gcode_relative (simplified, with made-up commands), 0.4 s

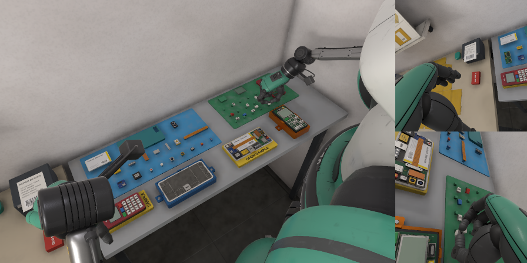R 358 -481 44, 0 0 -100, 75 66 0, 0, tips 17 35 107, 19 55 108, 7 45 63, -10 42 56, -22 41 51. L 415 274 341, 0 0 -100, -100 0 0, 96, tips 15 12 123, 21 -106 124, 4 -106 125, -12 -107 122, -28 -104 102. Base. Camera 116 328 812, 39 -53 -75, -83 -56 -3

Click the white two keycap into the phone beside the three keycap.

T1 G91 G1 X-40.0 Y7.8 Z2.3 A-0.2 B0.1 C40.2 S0.0
